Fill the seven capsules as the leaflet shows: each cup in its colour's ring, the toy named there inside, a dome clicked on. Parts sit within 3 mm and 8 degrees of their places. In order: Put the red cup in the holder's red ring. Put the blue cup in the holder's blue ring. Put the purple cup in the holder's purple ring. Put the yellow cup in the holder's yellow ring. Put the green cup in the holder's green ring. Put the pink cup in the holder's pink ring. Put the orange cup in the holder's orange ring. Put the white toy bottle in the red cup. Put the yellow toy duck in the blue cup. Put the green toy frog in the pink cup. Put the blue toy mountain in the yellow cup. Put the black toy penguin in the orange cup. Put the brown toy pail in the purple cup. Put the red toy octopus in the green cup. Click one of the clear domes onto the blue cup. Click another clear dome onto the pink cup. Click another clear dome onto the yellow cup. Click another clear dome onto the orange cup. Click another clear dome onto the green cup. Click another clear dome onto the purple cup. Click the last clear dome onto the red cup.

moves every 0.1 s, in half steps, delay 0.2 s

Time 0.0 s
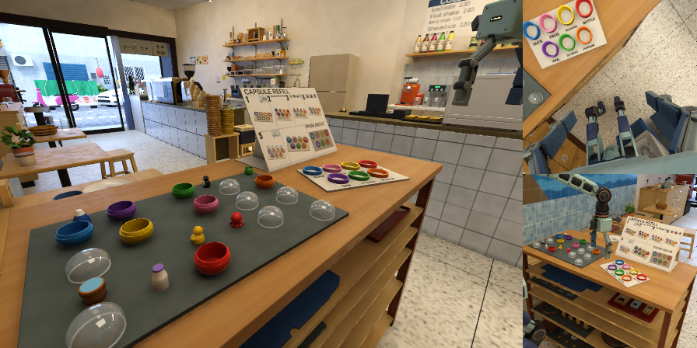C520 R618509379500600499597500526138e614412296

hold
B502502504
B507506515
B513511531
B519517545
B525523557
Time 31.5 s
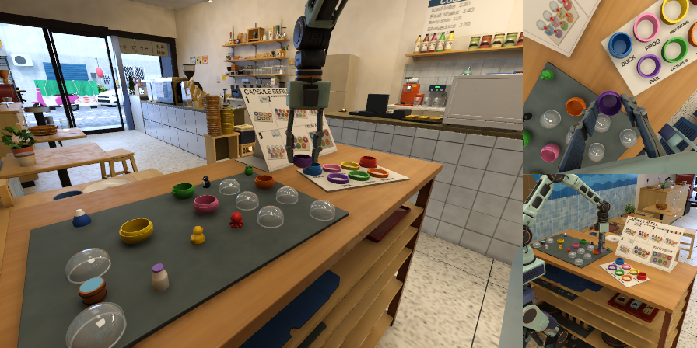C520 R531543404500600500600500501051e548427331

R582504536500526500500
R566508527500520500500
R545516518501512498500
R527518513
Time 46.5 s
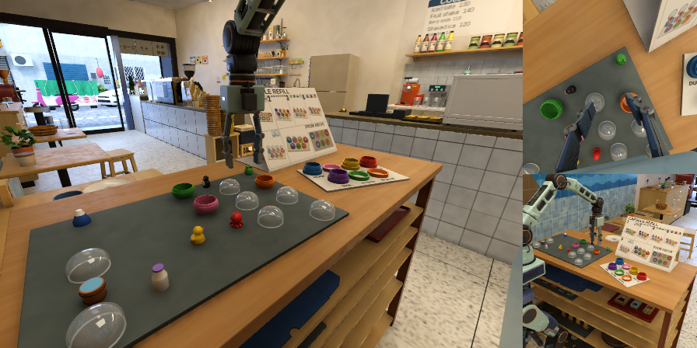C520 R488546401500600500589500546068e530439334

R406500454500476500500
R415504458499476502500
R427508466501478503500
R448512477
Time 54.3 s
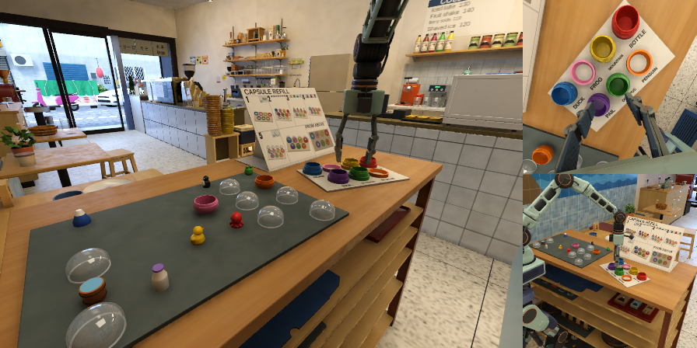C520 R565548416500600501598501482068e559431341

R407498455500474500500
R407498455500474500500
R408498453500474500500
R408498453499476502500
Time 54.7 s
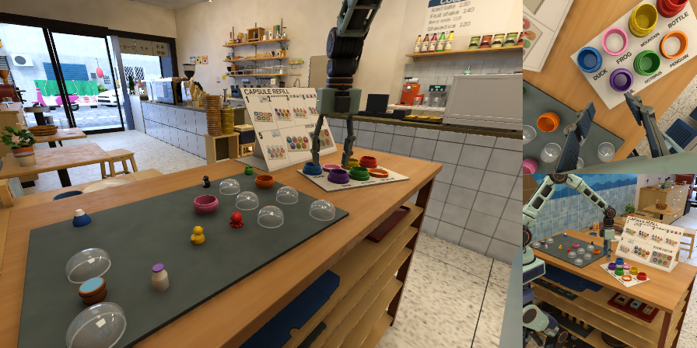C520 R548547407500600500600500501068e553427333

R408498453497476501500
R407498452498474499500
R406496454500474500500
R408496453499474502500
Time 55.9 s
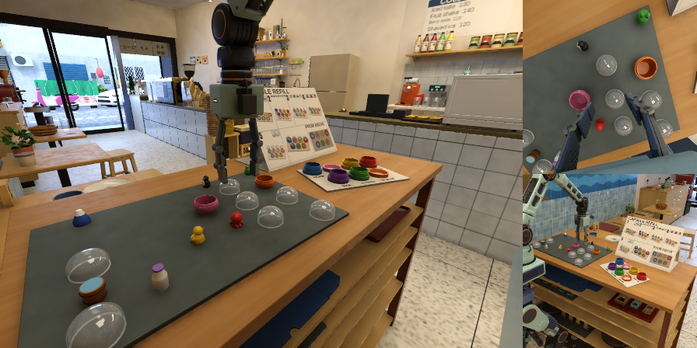C520 R486545374500600500581500559068e534426320

R457512478501488503500
R474516488
R487512494
R494504498
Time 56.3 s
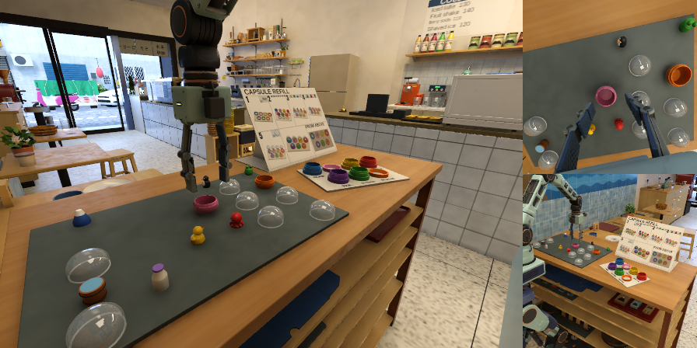C520 R472547367500600500571500570068e528430318

hold
hold
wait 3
R503522499498500499500
R503542499
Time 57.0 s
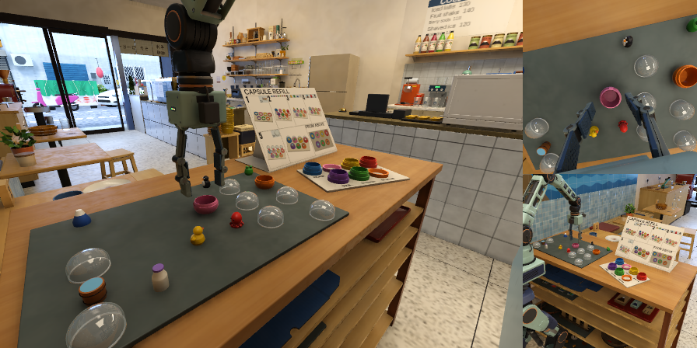C520 R470548366499600500571500570068e527430318

R502546501
R500534500
R501520498
R500506500
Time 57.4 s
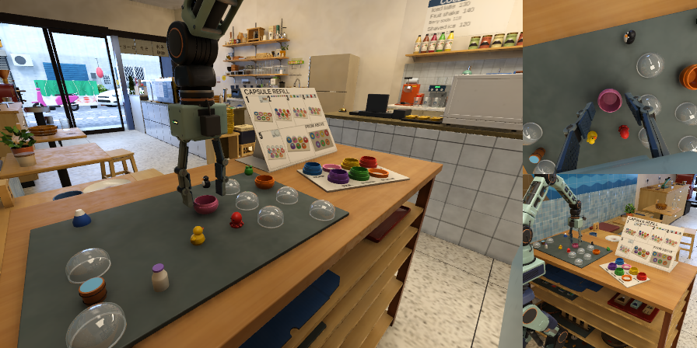C520 R470555366500600500571500570068e525433321

hold
R500500500500500500481
hold
R500500500
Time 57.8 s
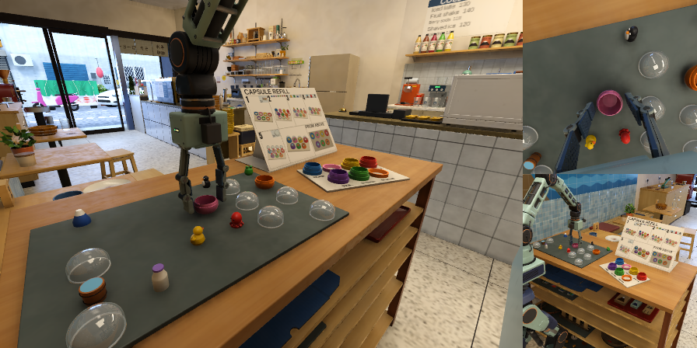C520 R470558366500600500571500570068e524434321

hold
hold
hold
R500474500500500500496
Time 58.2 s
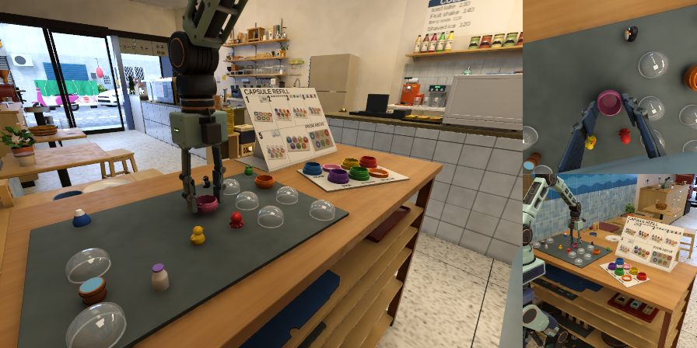C520 R470558366500600500571500570052e524434321

R503448502
R522434517500504500500
R544440534501508498500
R563462549500518500500
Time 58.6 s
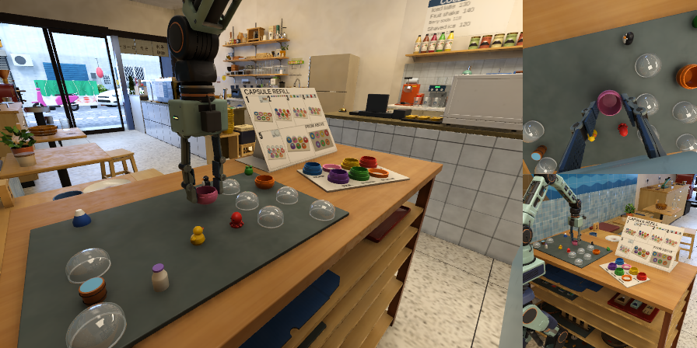C520 R471552366500600500571500570052e526432320

R575482560498530499500
R583494567498534499500
R586498569500532500500
R589500569501530498500
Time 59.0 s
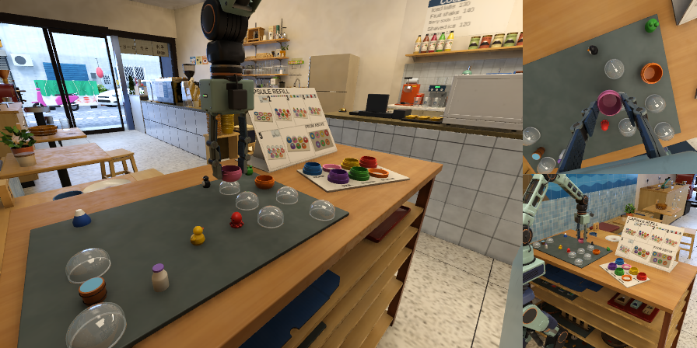C520 R483543376500600500580500560051e533427321

R587500568501528498500
R586500569501528498500
R586498569503528499500
R587498568502528501500
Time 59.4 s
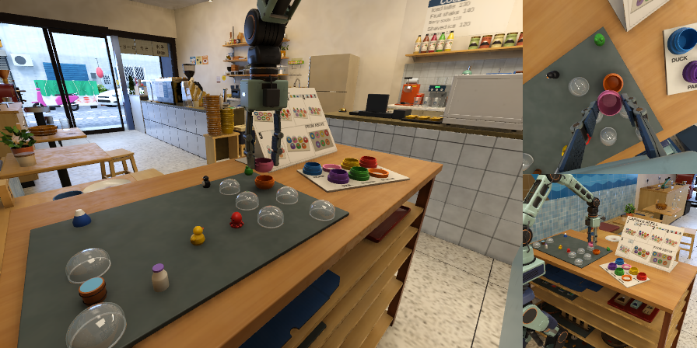C520 R504543393500600500593500537051e539428326

R589500569500530500500e517516533
R586500569501528498500
R584500568503528499500
R589500569502528501500
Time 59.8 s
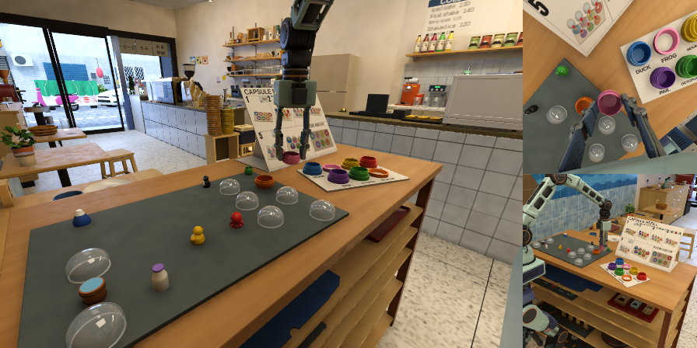C520 R523543409500600500599500516051e544430334

R589500569500528500500
R586500569501530498500
R584500568503532499500
R575504560503530499500
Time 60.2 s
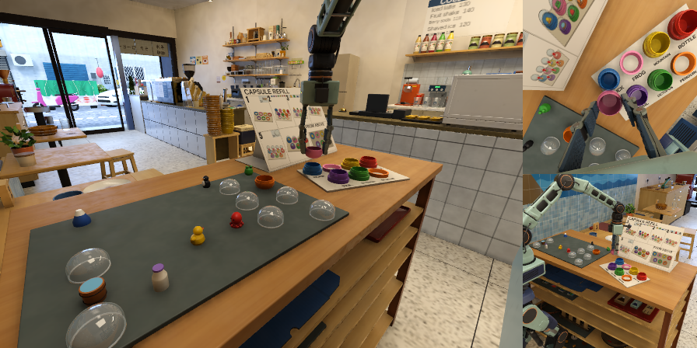C520 R541543424500600500600500494051e549436343

R562508548502524501500
R541514532500514500500
R526516522
R512512511
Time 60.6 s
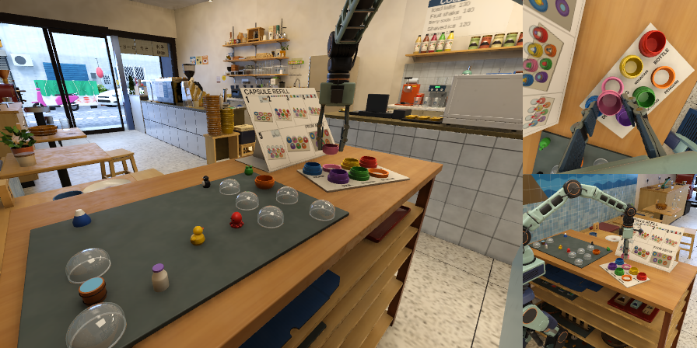C520 R555544436500600500597500476051e555445352

hold
hold
hold
hold
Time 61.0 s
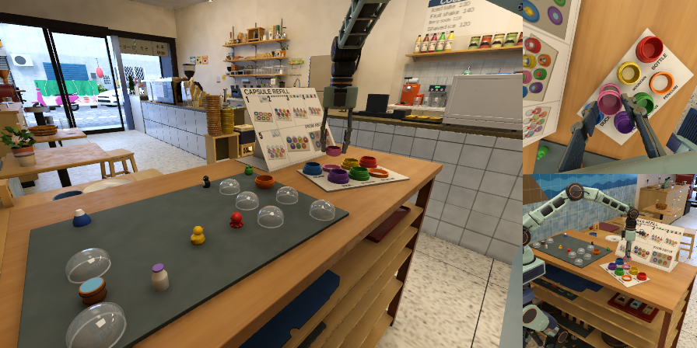C520 R559546439500600500596500473051e557448355

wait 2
R500520500
R500538500
R500546500
R500540500
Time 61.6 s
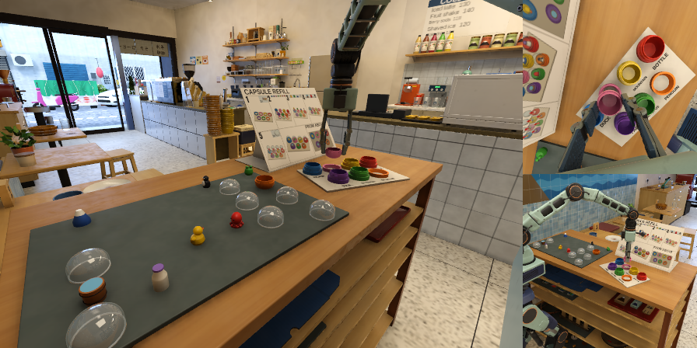C520 R559549438500600500596500473051e557449356

R500534500
R500526500500500500513
R500514500
hold
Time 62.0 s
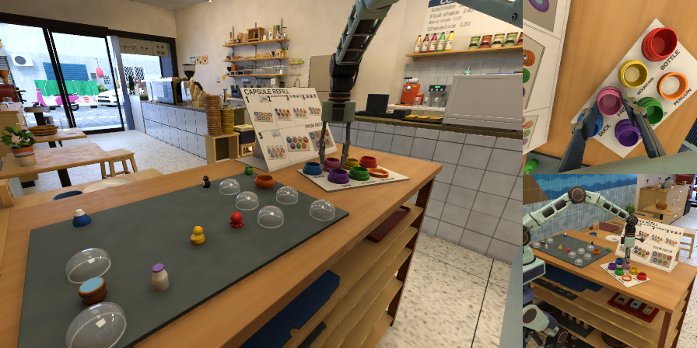C520 R559557439500600500596500473052e556452358

hold
hold
hold
R500478500
R495454497500498500503
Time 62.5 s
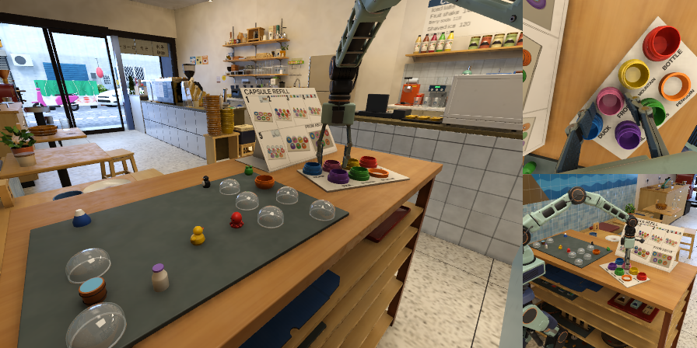C520 R559558439500600500596500473065e556453358

R477448484502494501500
R453460469500488500500
R438476459500478500500
R433488456500468500500
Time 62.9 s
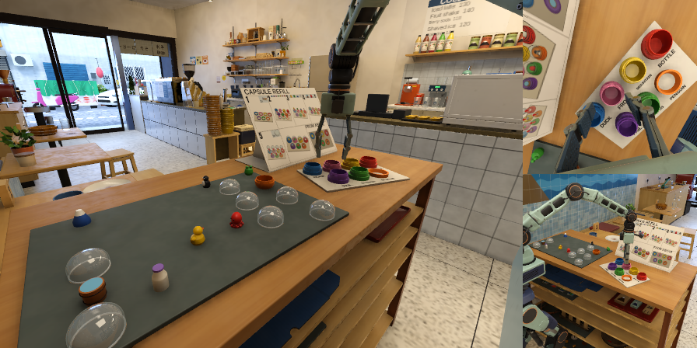C520 R556550436500600501597500476068e556448355

R427494451498466499500
R417496444498466499500
R413498442500466500500
R413496439500464500500
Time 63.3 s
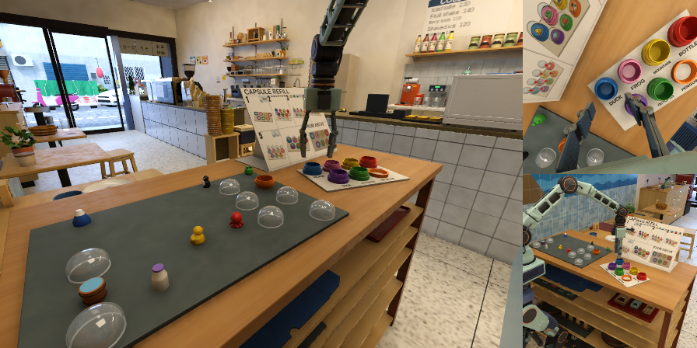C520 R542547427500600501600500496068e550440347

R415496441498464499500
R415496443498466499500
R422498448499466502500
R430500453499466502500
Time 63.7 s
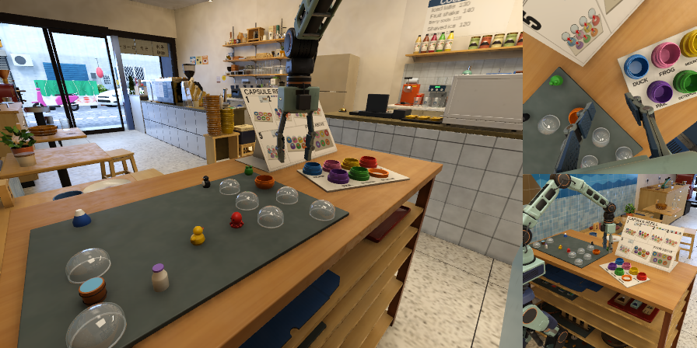C520 R522546412501600501597499526068e544434339

R443504462500472500500
R452506468500480500500
R463510476
R475516483
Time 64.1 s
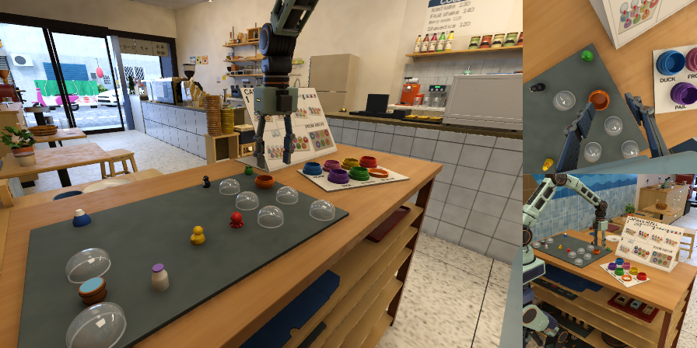C520 R509546403500600501589499546068e540432334

R487512491
hold
hold
hold
